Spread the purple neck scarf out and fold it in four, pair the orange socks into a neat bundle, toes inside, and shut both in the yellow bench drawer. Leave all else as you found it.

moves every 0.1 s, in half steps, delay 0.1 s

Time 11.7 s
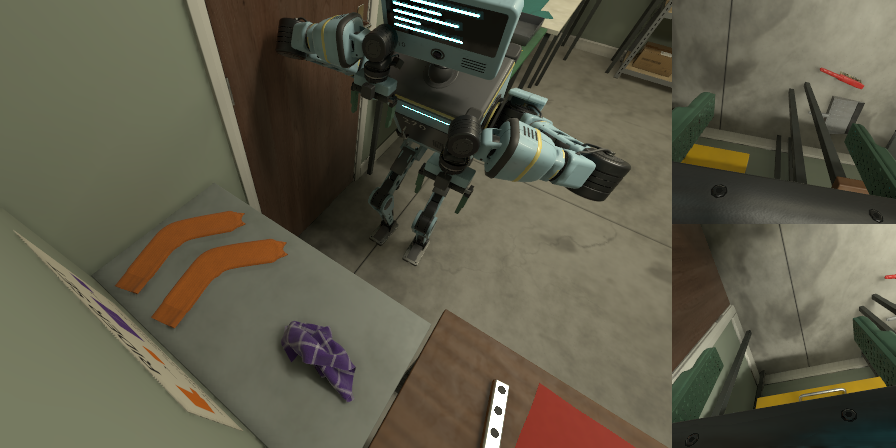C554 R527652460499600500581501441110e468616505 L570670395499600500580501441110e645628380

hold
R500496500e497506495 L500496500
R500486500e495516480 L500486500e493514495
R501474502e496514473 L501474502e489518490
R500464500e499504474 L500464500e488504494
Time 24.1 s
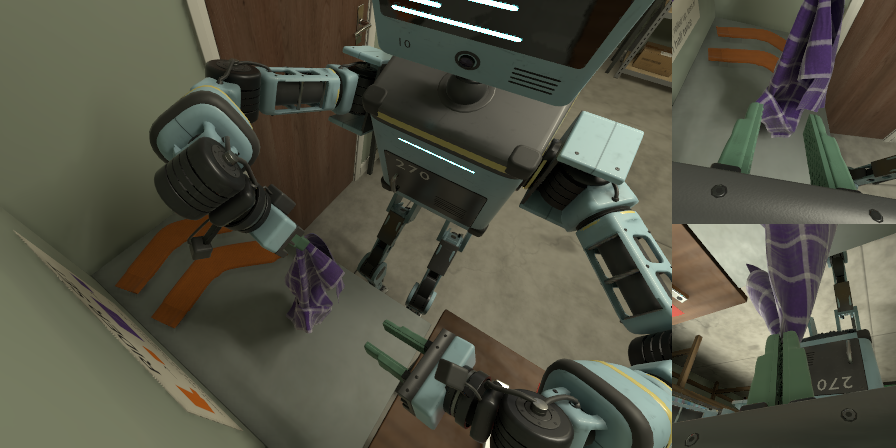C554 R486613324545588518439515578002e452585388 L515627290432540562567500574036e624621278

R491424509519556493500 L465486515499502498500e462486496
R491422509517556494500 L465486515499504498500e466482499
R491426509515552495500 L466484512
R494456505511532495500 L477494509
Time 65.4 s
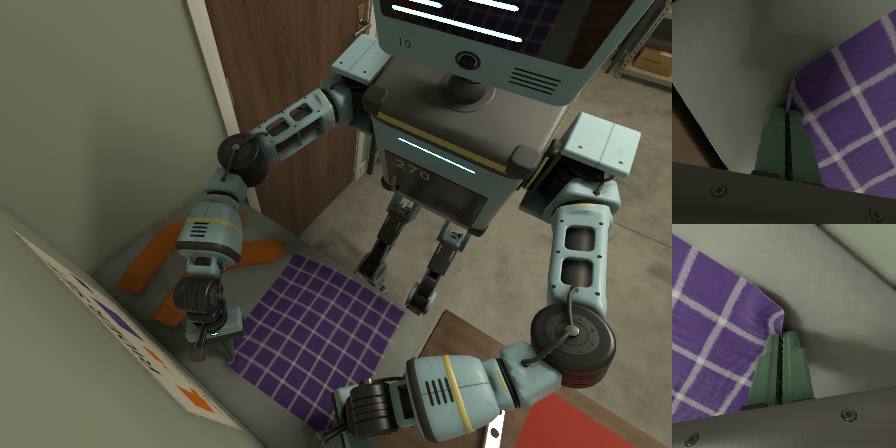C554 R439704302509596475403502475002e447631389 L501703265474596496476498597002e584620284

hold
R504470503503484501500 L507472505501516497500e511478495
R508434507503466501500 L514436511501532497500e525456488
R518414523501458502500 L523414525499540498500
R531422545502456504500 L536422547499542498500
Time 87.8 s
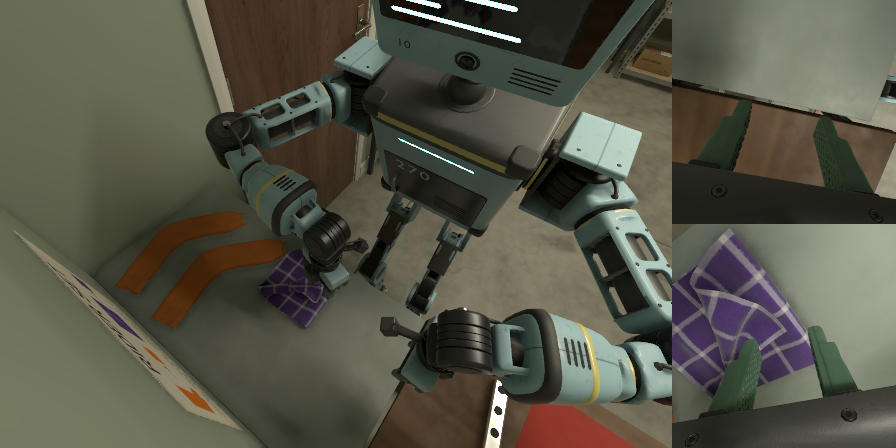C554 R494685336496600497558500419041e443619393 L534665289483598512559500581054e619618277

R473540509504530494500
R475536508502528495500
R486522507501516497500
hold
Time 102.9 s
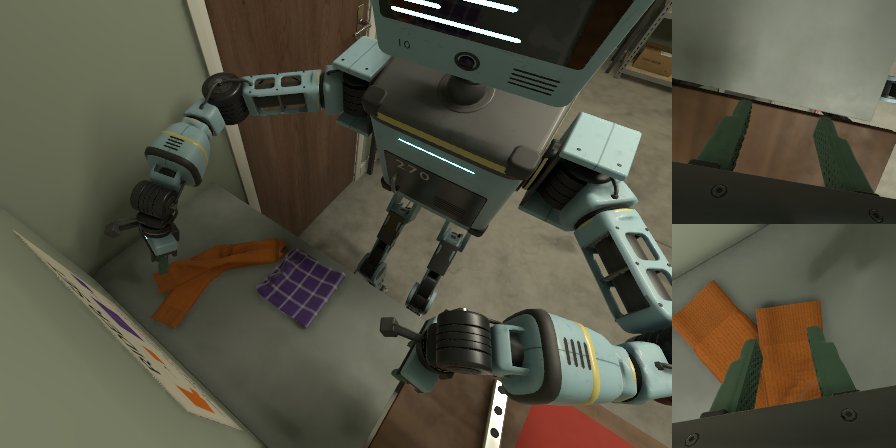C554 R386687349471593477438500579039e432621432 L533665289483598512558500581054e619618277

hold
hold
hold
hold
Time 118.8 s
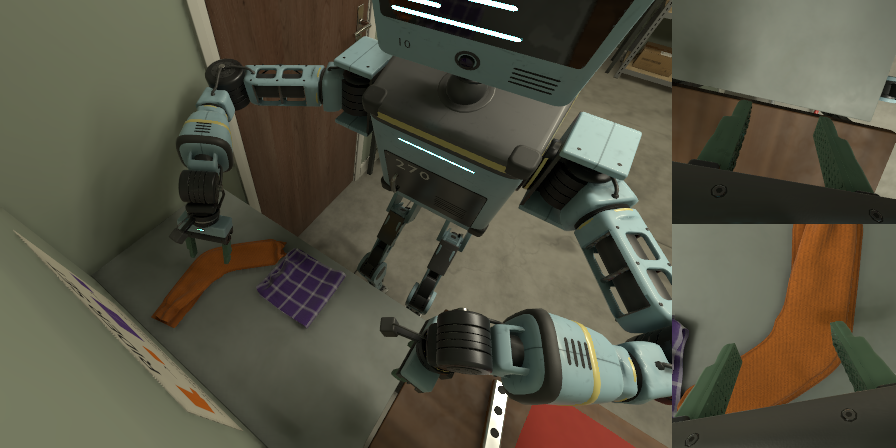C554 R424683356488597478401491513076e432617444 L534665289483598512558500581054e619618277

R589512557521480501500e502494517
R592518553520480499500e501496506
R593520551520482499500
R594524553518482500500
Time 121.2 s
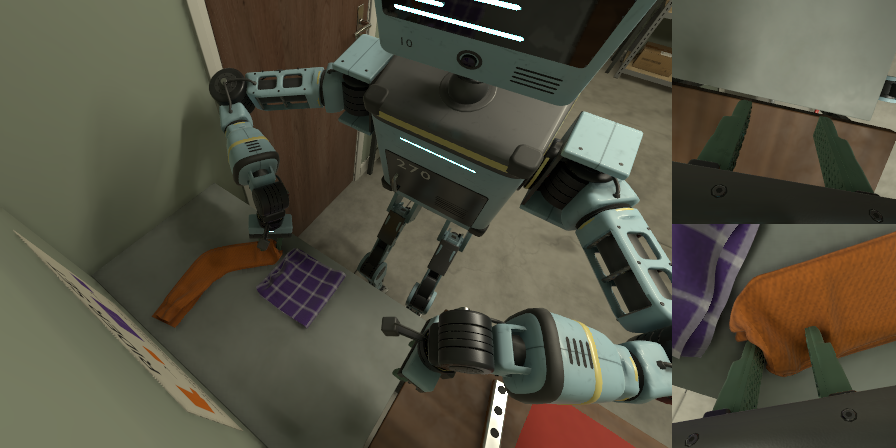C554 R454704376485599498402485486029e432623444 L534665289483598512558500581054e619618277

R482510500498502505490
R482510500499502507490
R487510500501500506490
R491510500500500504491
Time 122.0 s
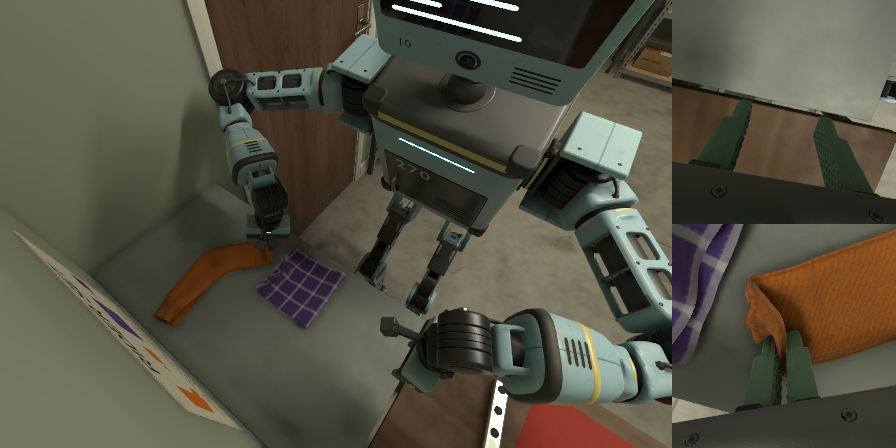C554 R452704375483598497403482486007e432623444 L534665289483598512558500581054e619618277

R510450517515486495500
R515430522519480493500
R518426524521478492490e497466499
R519428531523478493500e497464495
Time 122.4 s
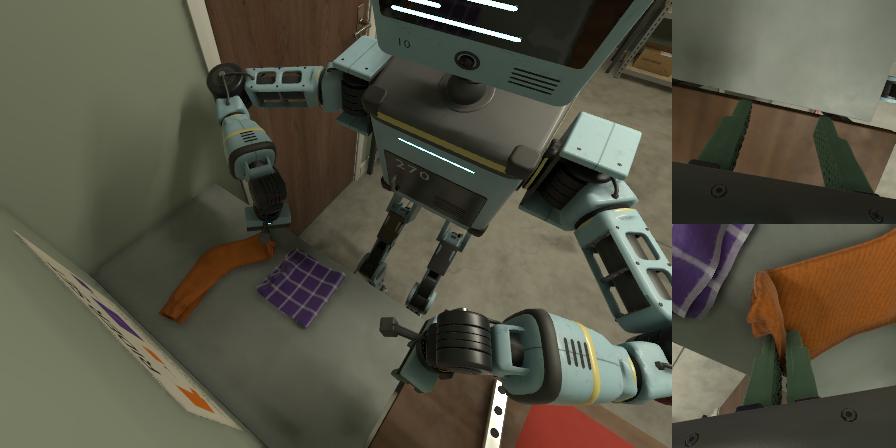C554 R454693379486599506404488473006e432620445 L533665289483598512558500581054e619618277

R519430540528474493500
R520434546528472493500
R519436549528472493500
R520436550529472495500
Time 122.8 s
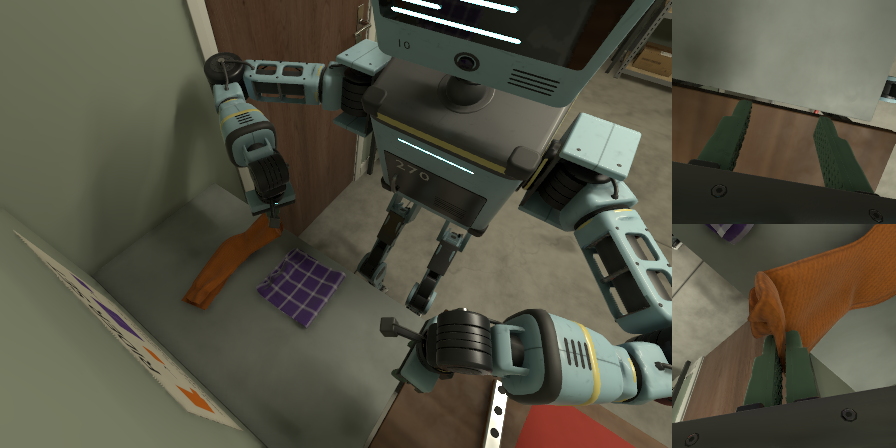C554 R458678388487597522411499454006e432613445 L533665289483598512559500581054e619618277

R520436550529474495500
R514458533520482495500
R504484513
hold
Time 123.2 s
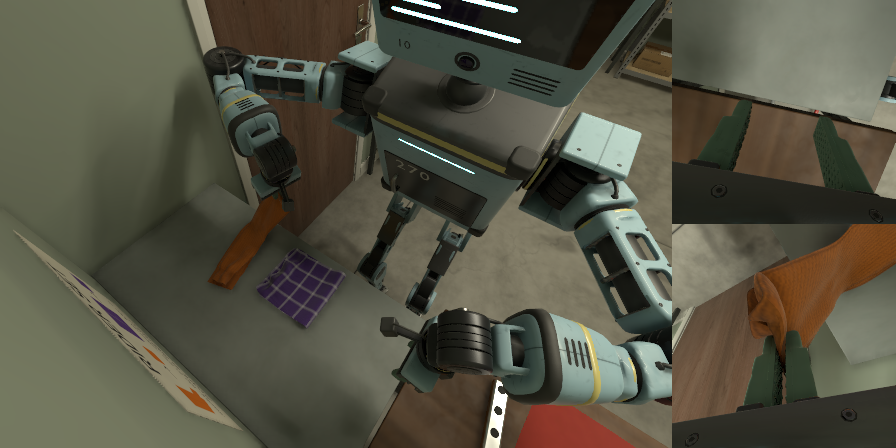C554 R461667397486592535420510441006e432610445 L534665289483598512558500581054e619618277

hold
hold
hold
hold
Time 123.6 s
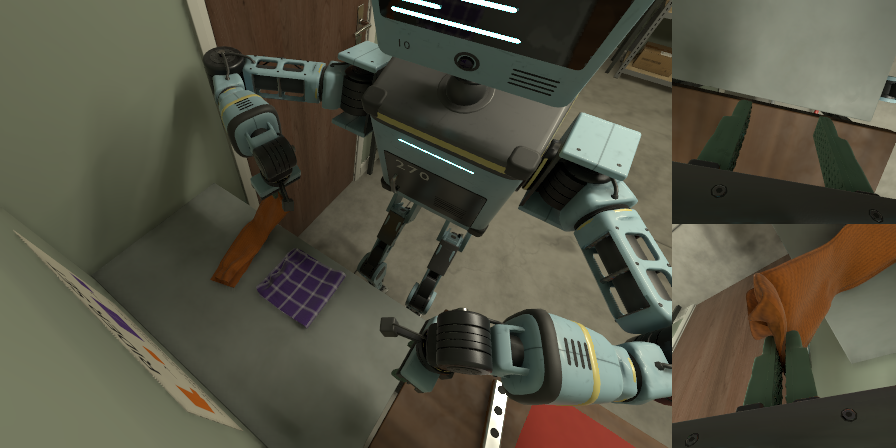C554 R461667397486592536419510442006e432610445 L534665289483598512558500581054e619618277

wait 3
R473516482488482494500
R445532464477466489500
R434536459473460486500
R434536459472458487500
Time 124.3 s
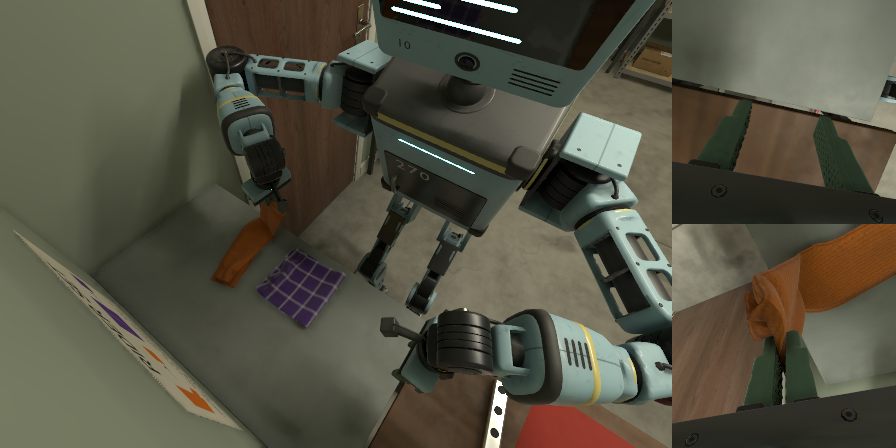C554 R454672392487596524430508429006e433611449 L534665289483598512558500581054e619618277

R434536459470458488500e511506550
R435536458470460488500
R441536455474464488500
R448538452480470492500
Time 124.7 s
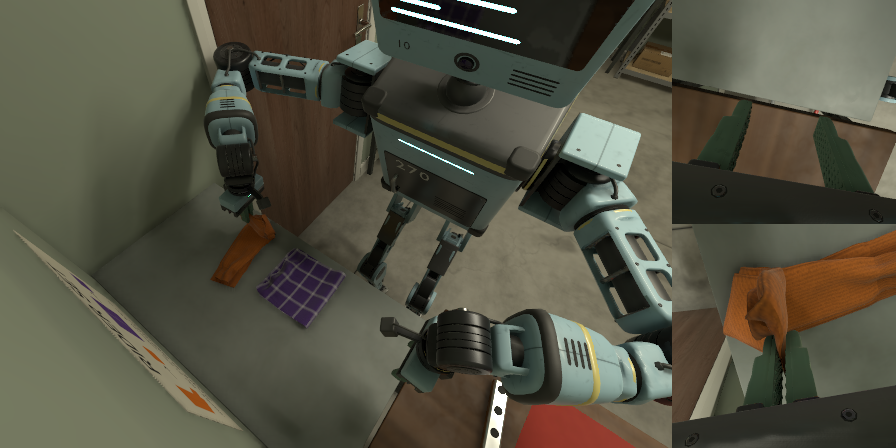C554 R440680382493600500455497411006e435613458 L534665289483598512558500581054e619618277

R461542447487484495500
R474546446495494498500
R483548455
R488548466
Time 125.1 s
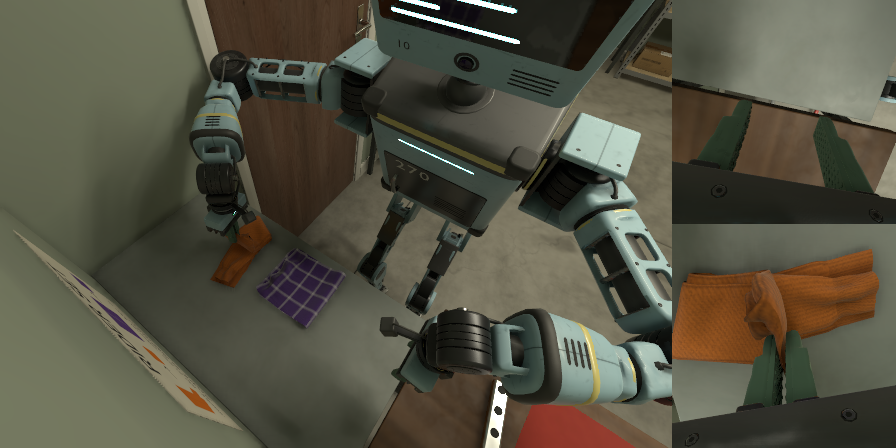C554 R432689371498600492464492407005e433616453 L534665289483598512558500581054e619618277

R490548474
R491544477498500501517
R495526485
R497508493500500500535
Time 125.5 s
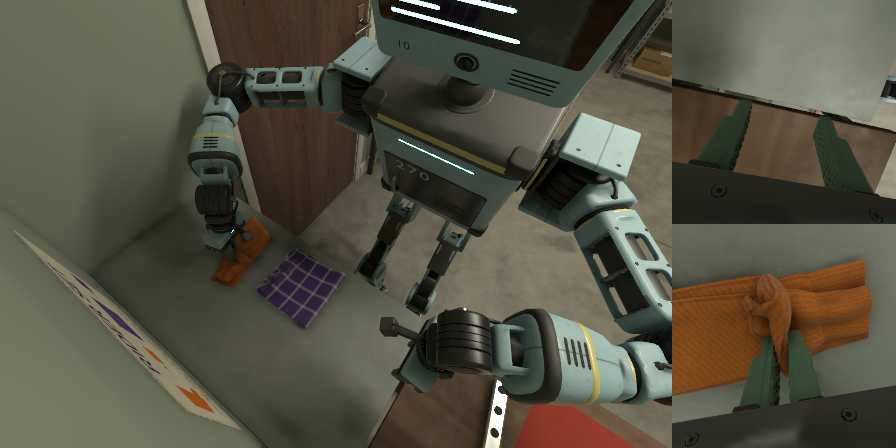C554 R430699366497600492464491407016e432620445 L533665289483598512558500581054e619618277

hold
R497500493496500502500e499490494
R487498468482500509500e500496500
R478490444468500513509e501504502
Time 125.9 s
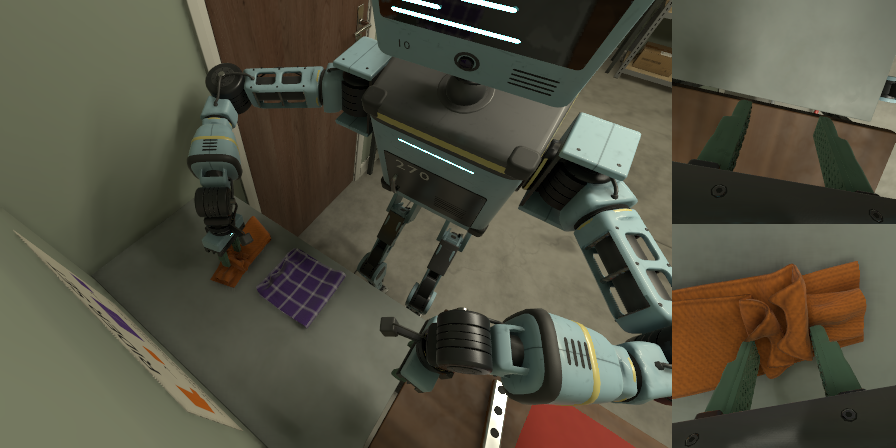C554 R429699364496599489465488407044e432619443 L534665289483598512558500581054e619618277

R483468455474500510500
R491440477485500505508
R506432508
R518442538502502499505
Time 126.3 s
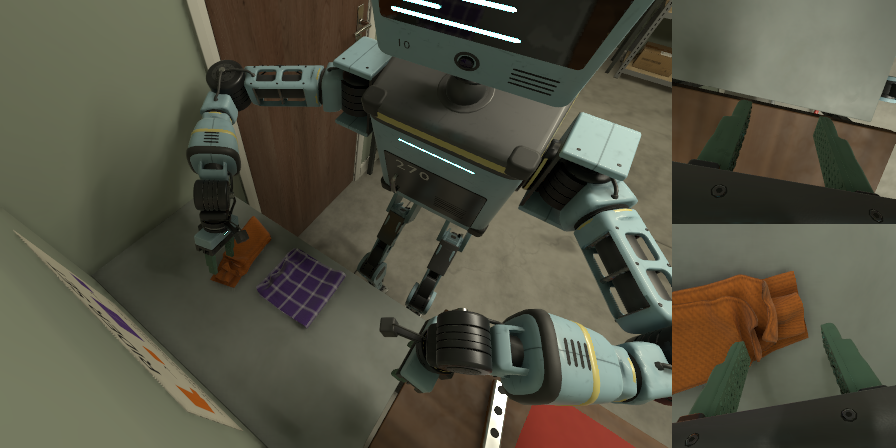C554 R427690356490596473466471410061e432618445 L533665289483598512558500581054e619618277

R532460567507502497500
R542478587509502496500
R545496594512502497500
R546514591512502497500
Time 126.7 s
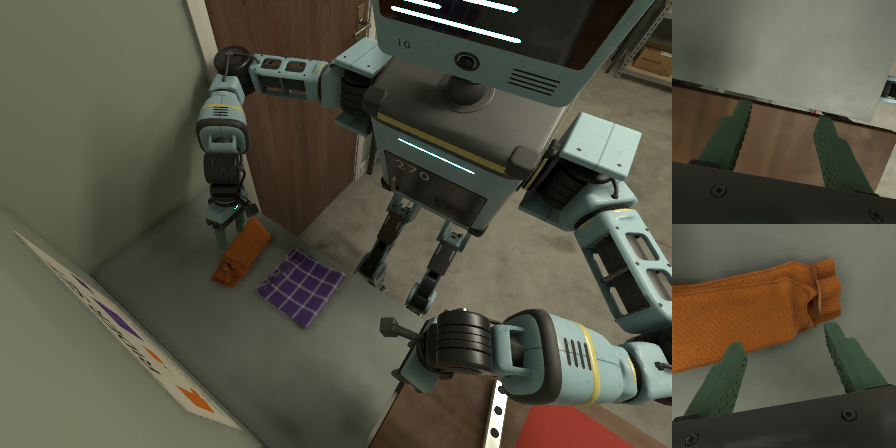C554 R434683372491597478464476410066e435616458 L533665289483598512558500581054e619618277

R544532587513504494500
R541542580513504494503
R526528550
R509510518
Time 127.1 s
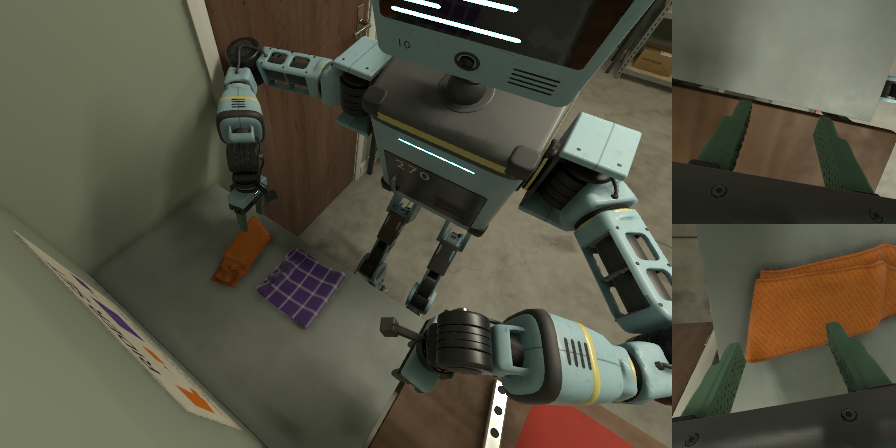C554 R443689390494599486461485409069e440616471 L534665289483598512558500581054e619618277

hold
R499500498502500499500
hold
hold
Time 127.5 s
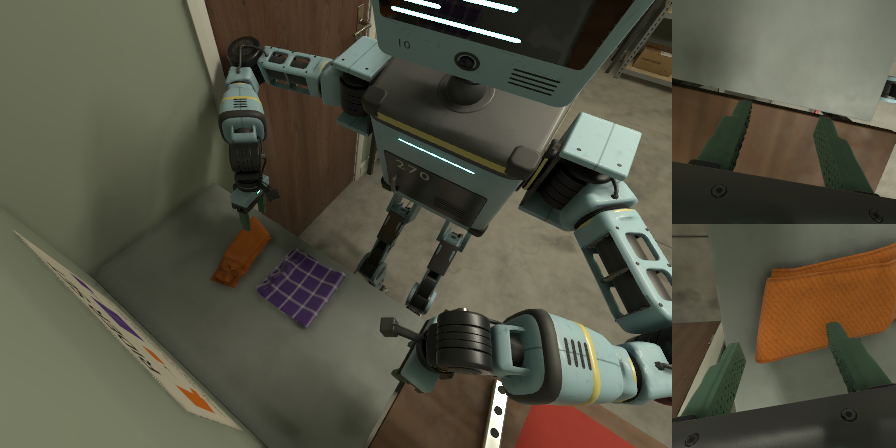C554 R443690390495599487461486409069e440616473 L534665289483598512558500581054e619618277

hold
hold
hold
R498500501
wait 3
R502530499
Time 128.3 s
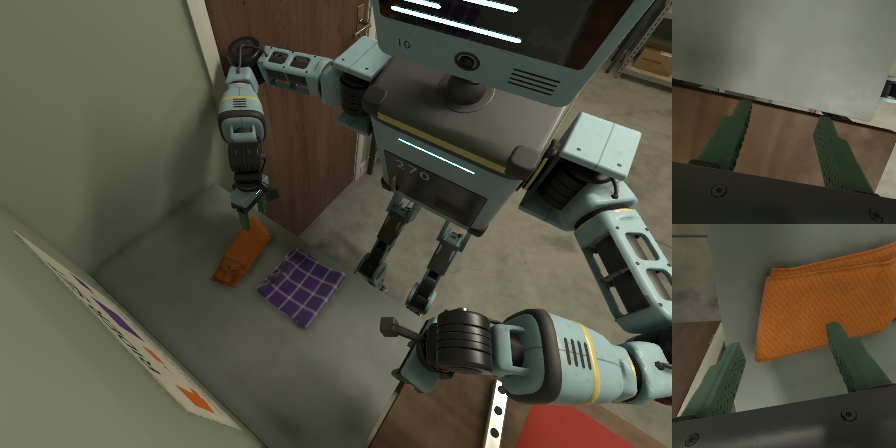C554 R443689390495599487461486409069e440616472 L534665289483598512558500581054e619618277

R504560498500502500500
R504562498
R501546497500502500500
R502532499e494502487
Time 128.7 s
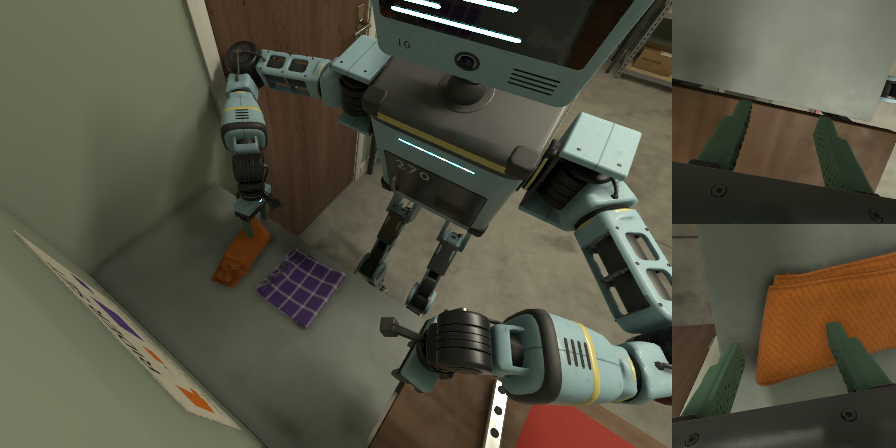C554 R444699390495599487460486409069e439619470 L533665289483598512558500581054e619618277

R500522500498500501476e497498493
R497512493496500502500
R492510484495500503460
R491508482493500503500
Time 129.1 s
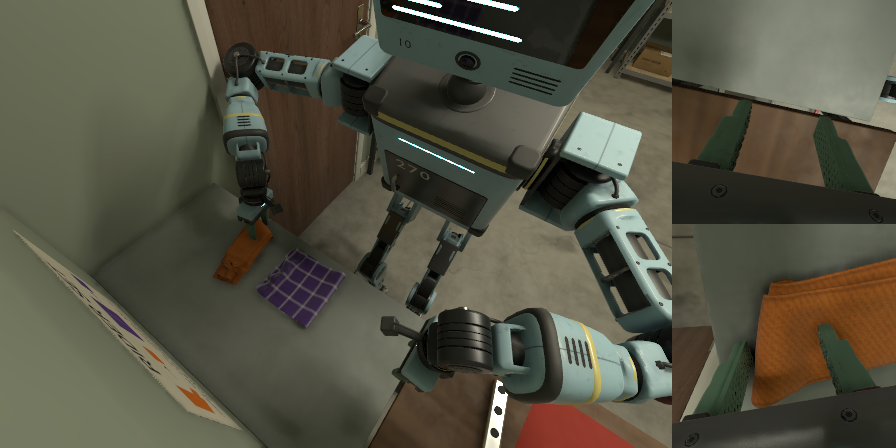C554 R444703390494599487460486410049e438619468 L534664289483598512559500581054e619618277

R491510482493500503490
R494510487495500503490
R494510487495500503490
R497510493498500501492
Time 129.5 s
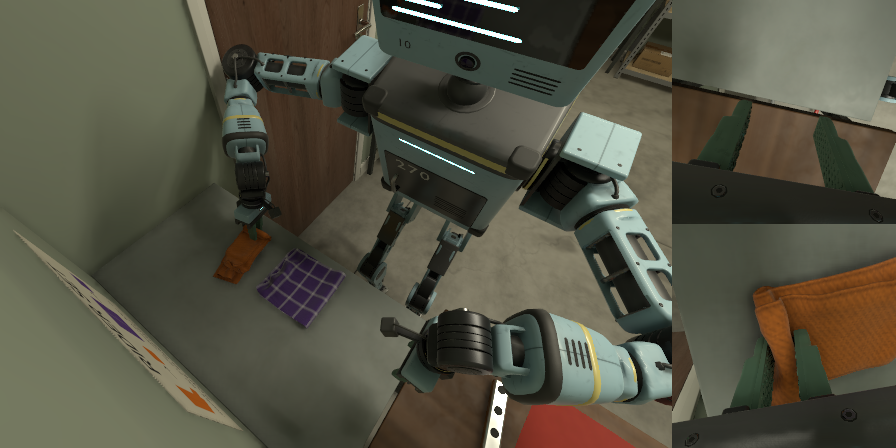C554 R442703386492598482461480410016e438619467 L534665289483598512558500581054e619618277

R496510497500500500492
R498512501502502499495
R499512503502502499495
R499512503502500499495
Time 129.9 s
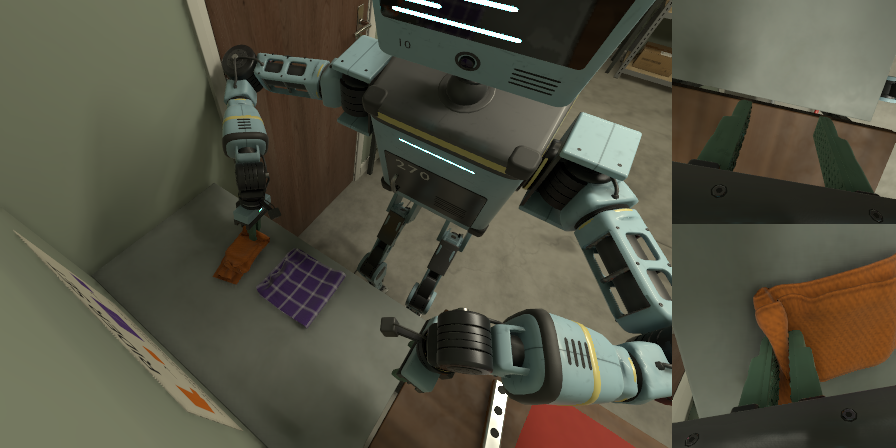C554 R442703385491598480460478411010e438619466 L534665289483598512558500581054e619618277

hold
R501506502
R502478508505500497500
R502448508509500496500
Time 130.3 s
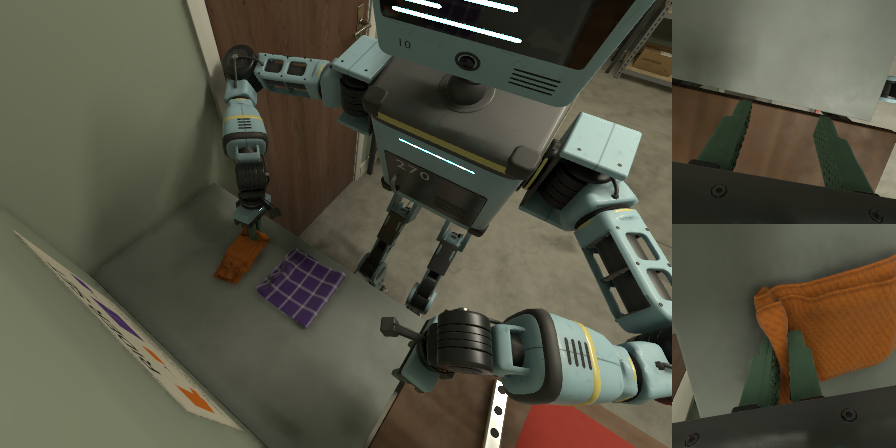C554 R442703385491598481461479411010e438619466 L534665289483598512558500581054e619618277

R499432498509500496500
R495434485509498496500
R484446466505496497500
R476458450502494499500
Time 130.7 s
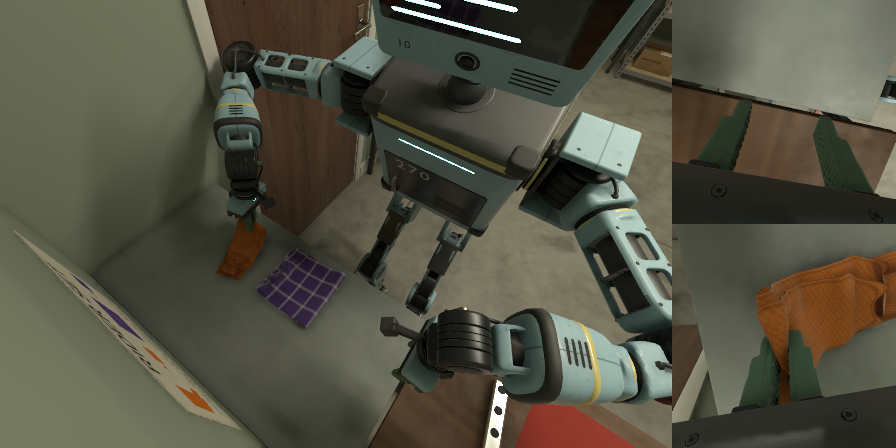C554 R441689383494599487461485409010e438617467 L534665289483598512558500581054e619618277

R471470443500494500500
R470484441500496500500e484490448
R471510445500498500500e486496443
R474532450e489508450
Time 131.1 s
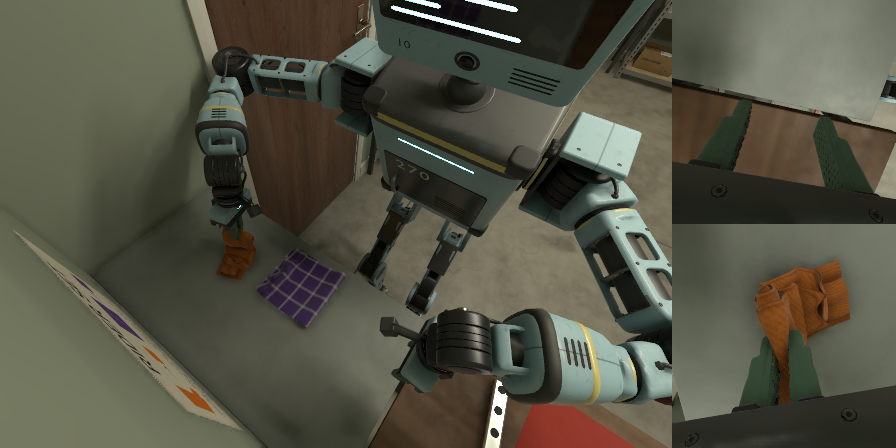C554 R435684371495599487464486408010e434615456 L534665289483598512558500581054e619618277

R480544463e493512457
R484544472
R491544477
R492542479500500500516
